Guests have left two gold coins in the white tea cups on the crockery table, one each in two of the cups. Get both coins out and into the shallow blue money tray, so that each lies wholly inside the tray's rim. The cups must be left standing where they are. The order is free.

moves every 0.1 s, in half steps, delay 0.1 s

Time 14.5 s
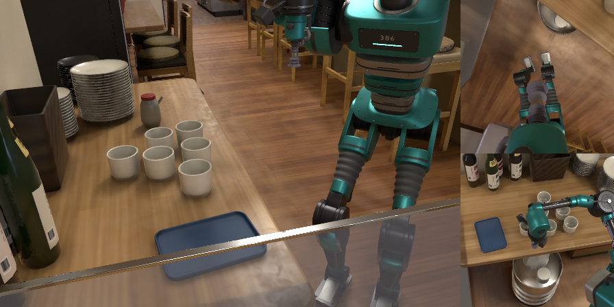C528 R530555440500600500415500552040e497520502

hold
R492500503500502500500
R477500509499506501500
R456500516499510501500
R437500522497514503500
R421502526497516503500
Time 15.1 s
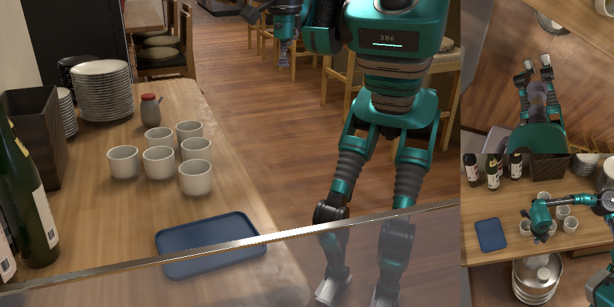C528 R520555444499600499419500558040e494522508

R413502529497518503500
R410500532496520504500e482508555
R410500532496520504500e486504554
R410500532497520503500
R408502530497520503500
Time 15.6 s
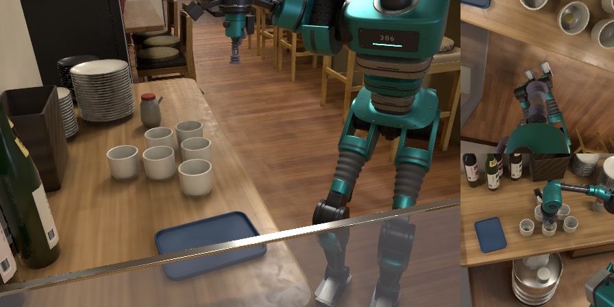C528 R498555451496600496429500571040e490524520

R413502529497520506500
R420500527497518506500
R435500523497514503500
R453500516499510501500
R472500509500506503500
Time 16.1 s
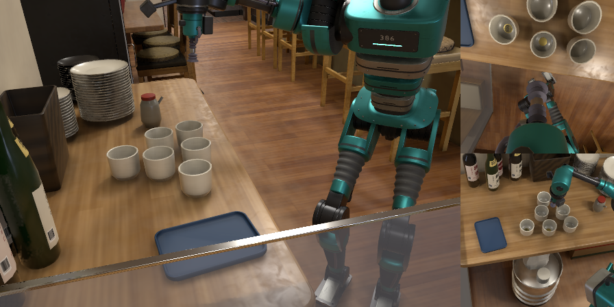C528 R477555459493600494441501581040e488528529

hold
hold
hold
R500504500
R500516500e496528496
R499532499e491554492
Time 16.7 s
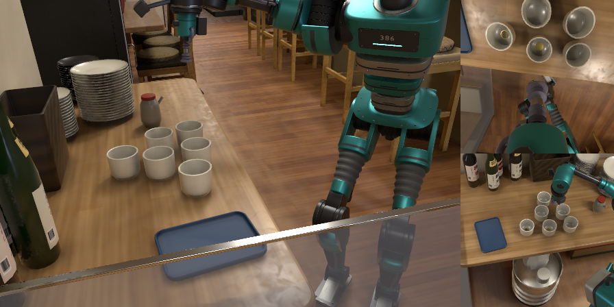C528 R475557460491599494443500582040e487531529

R499542499e490566490
R501548499e490568493
R500556500501500499500e490570493
R500548500e493558496
R500540500e494550497
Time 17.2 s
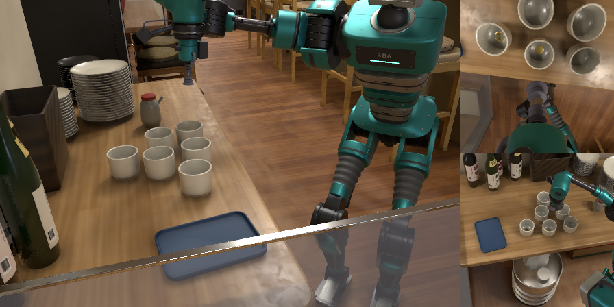C528 R475571459492600495443500582040e485549527

R500534500e496548496
R499540499e494552494
R500544500e494556494
R500544500e493558496
R500542500e494558494
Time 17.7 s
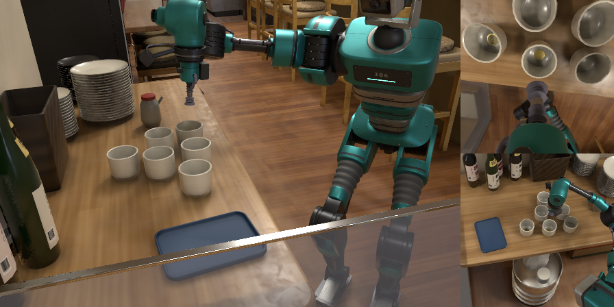C528 R475581459492600495443500582040e483560527

R500544500e493560493
R500538500499500501500e493560493
R501528501e493554490
R501514501e496538493
R501502501
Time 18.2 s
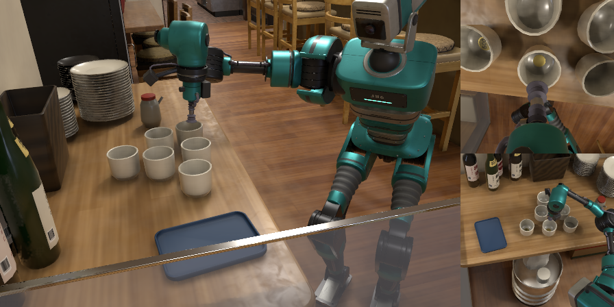C528 R475591460492599494443500582040e481576525

hold
hold
hold
hold
R503520500
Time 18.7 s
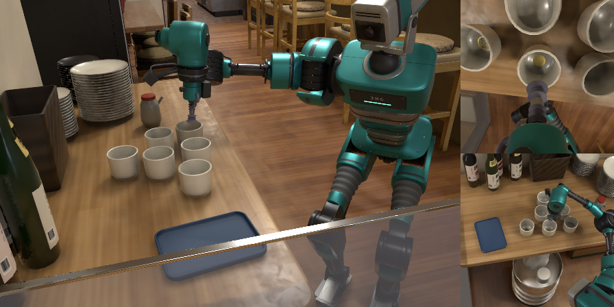C528 R475590460492599494443500582040e481578524

R504542501e499508521
R504568504e499514530
R504586504e500526528
R501592501e500528525
R500582500
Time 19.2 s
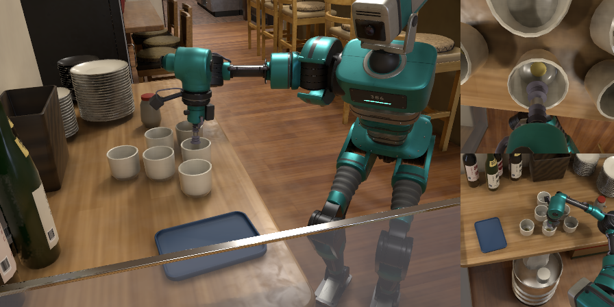C528 R476607460491599494443500582040e481582529

R500560500
R500536500
R500522500
R500512500
R500506500
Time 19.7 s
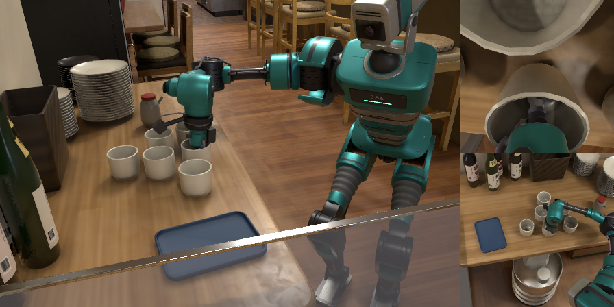C528 R476619460491599494443500582040e481586532

hold
hold
R500502500500502500460
hold
hold
hold
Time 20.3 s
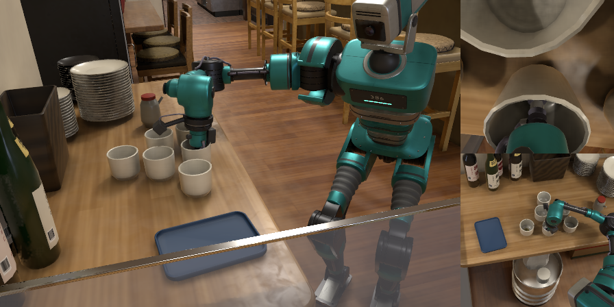C528 R476619460491599494443500582040e481586532

hold
hold
hold
hold
R500482500
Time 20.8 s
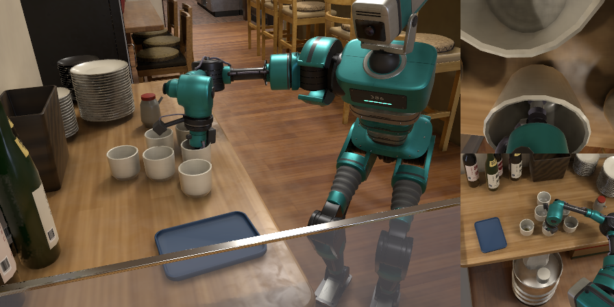C528 R476619460492599494443500582000e481586532

R500460500
R500434500
R500420500
R500428500
R500450500
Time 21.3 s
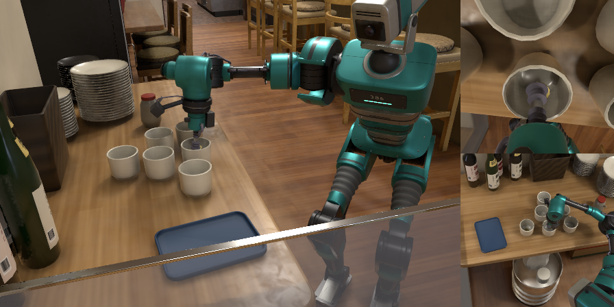C528 R476604460492599494443500582000e481581529

R500474500
hold
hold
hold
R506500483
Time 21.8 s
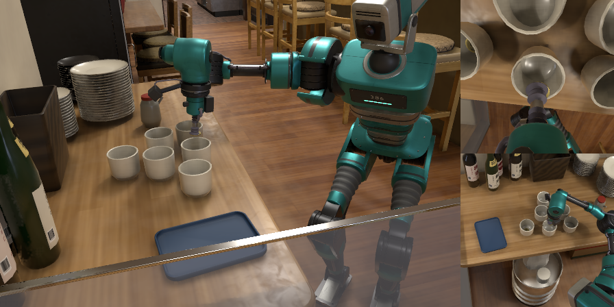C528 R476599460492599494443500582000e481580528

R512500465499500501500
R518500442
R525500423497498500500e508482432
R530500409e514474424
R532500405
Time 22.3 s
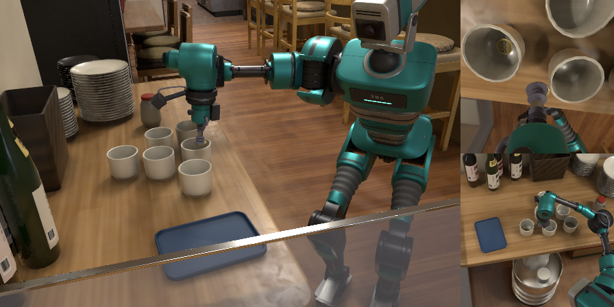C528 R481599446492599494443501582000e482579517

R532500402497500503500
R532500402
R533502404
R533506404
R532514405496500501500
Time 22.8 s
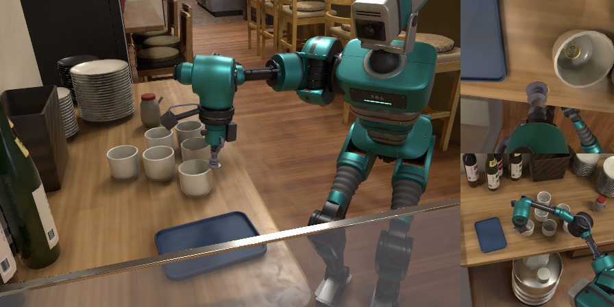C528 R489600419491599493443500582000e490574492

R530524406
R526542414
R523556425
R517564449
R508562472496500501500
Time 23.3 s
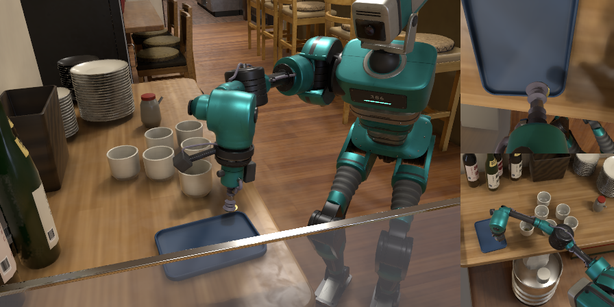C528 R497611396490599492443501582000e509577468

R503548489
R501530496
R500518500
R500510500
R500506500
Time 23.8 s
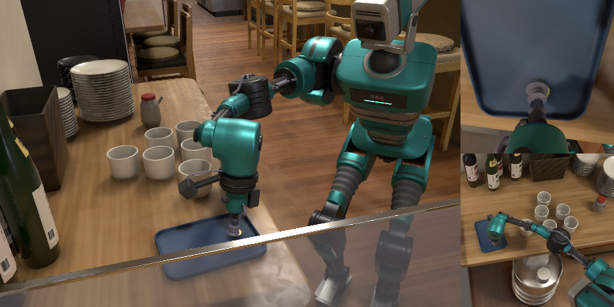C528 R497619394490599490443502582000e509581468

R500502500
hold
hold
R500502500500500500530
hold
hold
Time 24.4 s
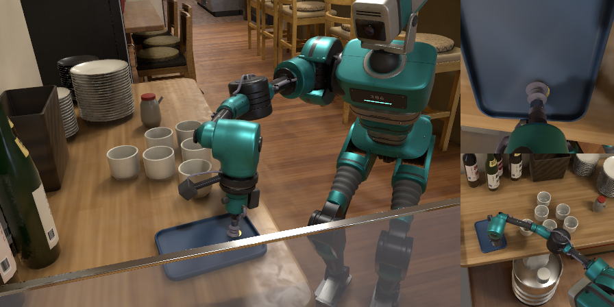C528 R498620394490599490443502582000e509581468

hold
hold
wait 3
R499486501
R499466501
R496442507
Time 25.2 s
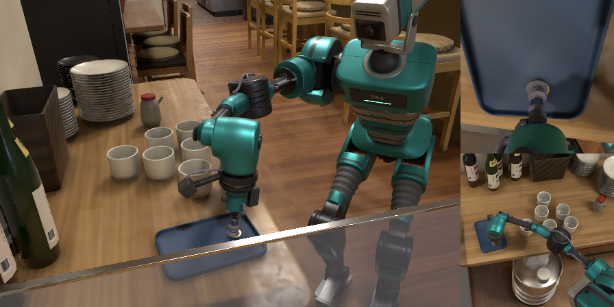C528 R497616394490599490443502582040e509579468

R490426516503500500500
R479422533
R472426548
R464438562501500499500
R458454574
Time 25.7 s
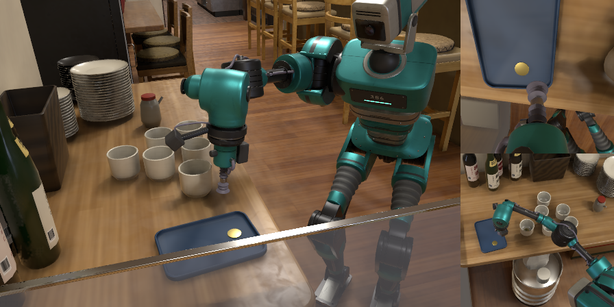C528 R492598403490599491443501582040e505571473

R453468580
R453478582504500499500
R454486578
R458492571
R468496555501500499500
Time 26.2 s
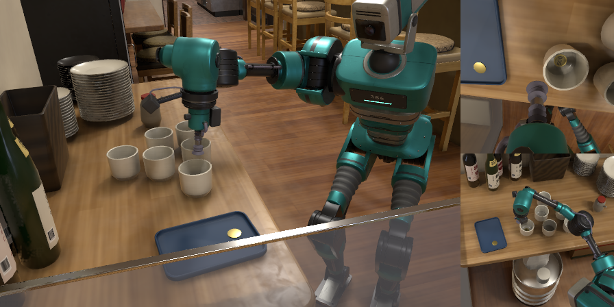C528 R480591424491599493443501582040e491570491

R478498537
R490500518
R497500506
hold
hold
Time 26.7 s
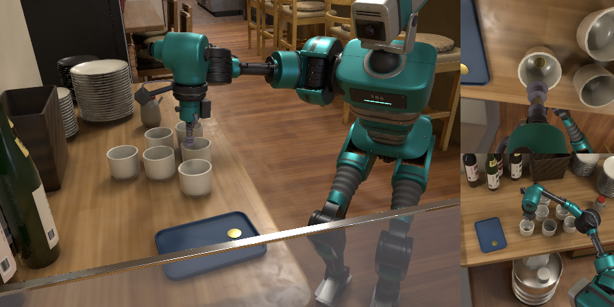C528 R476591431492599493443501582040e487571499

R503518503
R507540504
R506568506
R507586504
R504588504
R501580501
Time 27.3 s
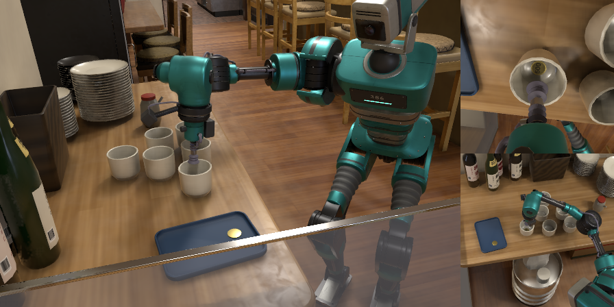C528 R478604432491599494443500582040e485578503

R500558500
R500538500
R500522500
R500512500
hold
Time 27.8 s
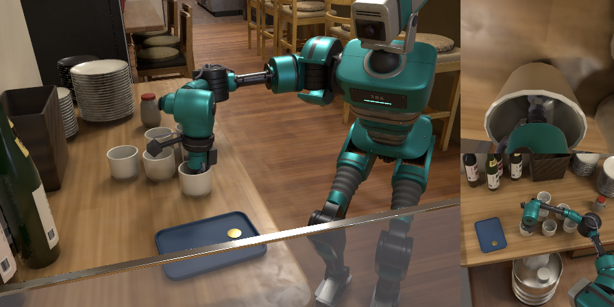C528 R478619433492599494443500582040e484584505

hold
R500502500501500501460
hold
hold
hold
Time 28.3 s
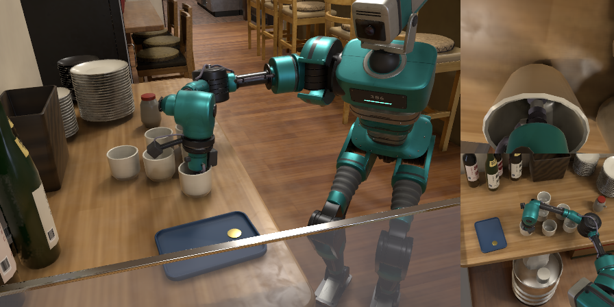C528 R478619433491599494443500582000e484584504

hold
hold
hold
hold
R500482500
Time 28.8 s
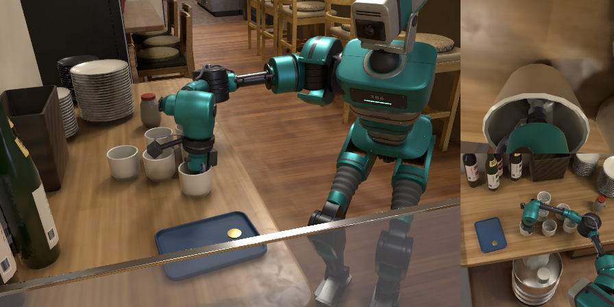C528 R478619433491599494443500582000e484584504

R500458500
R500432500
R500420500
R500430500
R500450500
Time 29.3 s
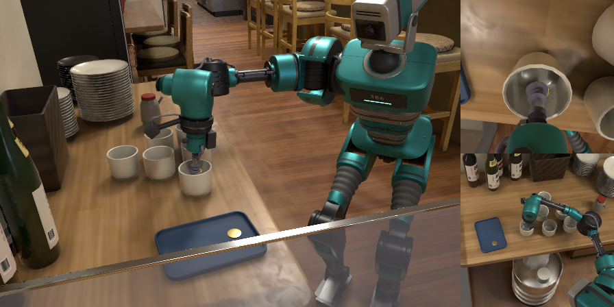C528 R478606433491599494443500582000e485579503

R500472500
hold
hold
hold
hold
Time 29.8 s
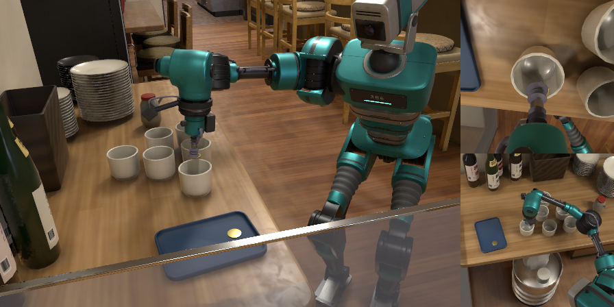C528 R478599433491599494443500582000e486575502

R506500483
R511502463
R521502439
R528504421497500500500
R530512409496500501500
R532524408
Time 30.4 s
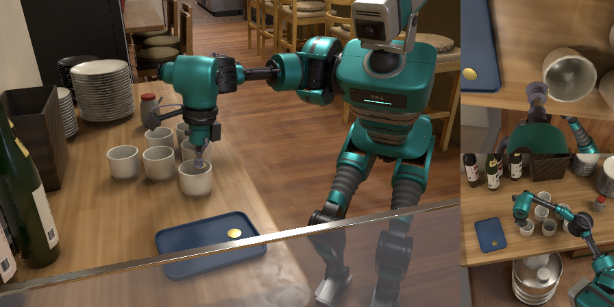C528 R483600418492599494443500582000e494574485

R530540412497500503500
R526554422
R517562446496500501500
R511562469496500501500
R504550487
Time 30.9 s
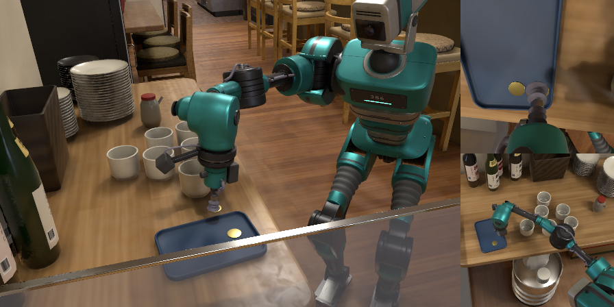C528 R489611399491599492443501582000e506576471

R501532496499500501500
R500518500
R499510501
R500506500
hold
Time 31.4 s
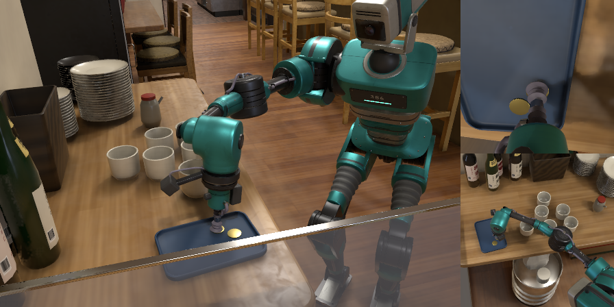C528 R489619397490599491443501582000e507581470

R500502500
hold
R500502500500500500530
hold
hold
hold
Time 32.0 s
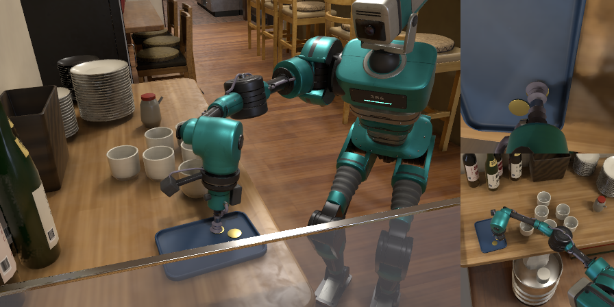C528 R490620397490599491443502582040e507581470

R500498500
R500486500
R500470500
R501446504
R503424508
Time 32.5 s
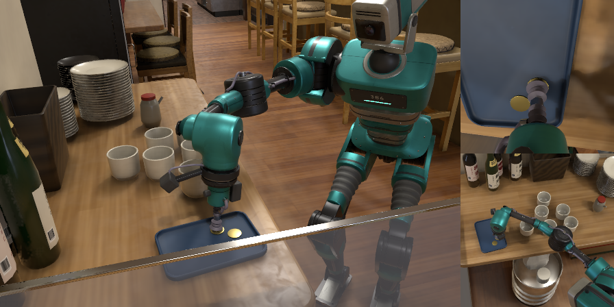C528 R490617397490599491443501582040e507579470

R509414517
R516416527
R520428539
R523442548
R522462544
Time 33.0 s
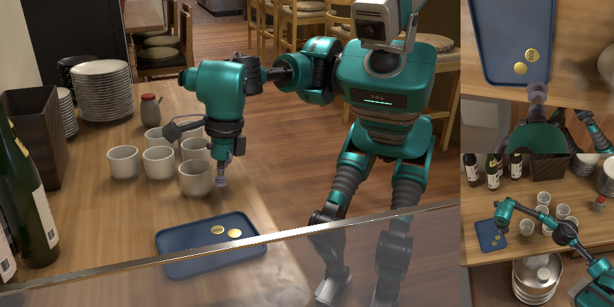C528 R493595403490599491443502582040e503569475

R516482532
R509494517
R503498506
hold
hold
